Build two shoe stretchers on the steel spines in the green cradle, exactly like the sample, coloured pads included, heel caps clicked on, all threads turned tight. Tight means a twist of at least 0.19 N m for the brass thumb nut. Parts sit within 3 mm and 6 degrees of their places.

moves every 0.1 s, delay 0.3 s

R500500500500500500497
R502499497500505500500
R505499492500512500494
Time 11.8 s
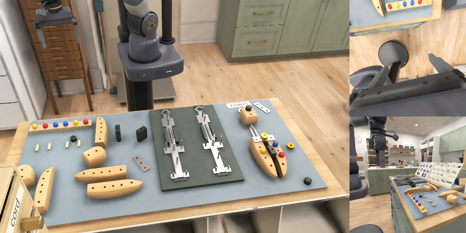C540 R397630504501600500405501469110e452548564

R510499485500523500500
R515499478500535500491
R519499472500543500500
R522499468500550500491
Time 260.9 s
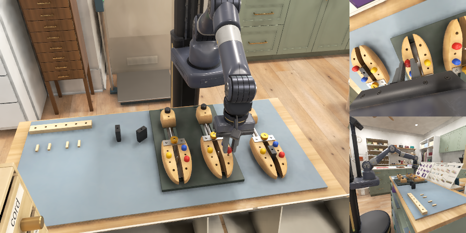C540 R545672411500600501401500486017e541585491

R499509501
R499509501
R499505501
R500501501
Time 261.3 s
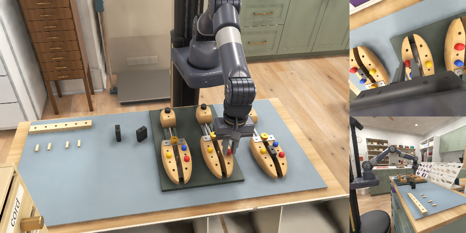C540 R545675411500600501401500486017e542586491

hold
hold
R500501501500500499510
hold
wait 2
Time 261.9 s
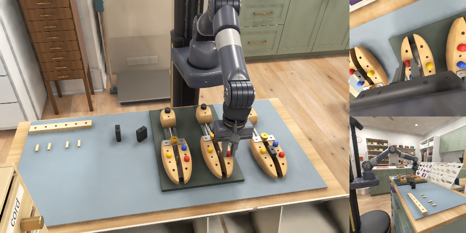C540 R545677411500600501401500486017e541587490

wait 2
R499489501
R498477501
R492470503499503500500
R484470507500508500505
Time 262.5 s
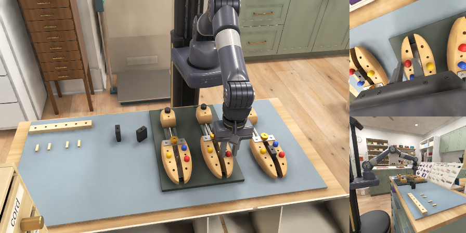C540 R545677411501600501401501486026e541587490

R468474512500516500500
R454482515500522500510
R445491518500526500500
R440497520500529500505
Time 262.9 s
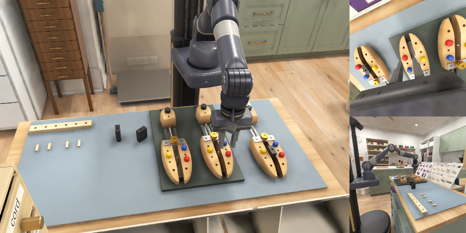C540 R540665413501600500400501495031e538580495

R439499521500529500500
R438499522500529500505
R440499521501529501500
R439499521501529501505
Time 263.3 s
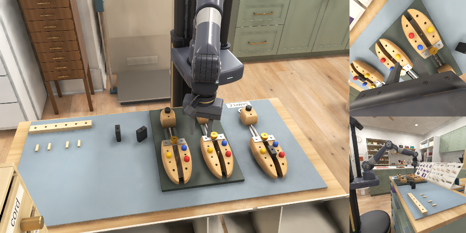C540 R515662421501600500406501535042e526574501

R438500521500530500500
R439500521500530500500
R440504521500529500500
R442509520500527500500
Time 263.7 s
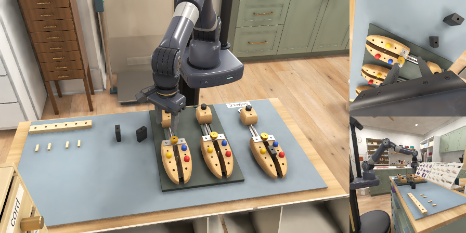C540 R492661429500600500426500568052e518573504

R447515518500525501500
R457520515500521501503
R473521510500513500500
R486517505500507500500
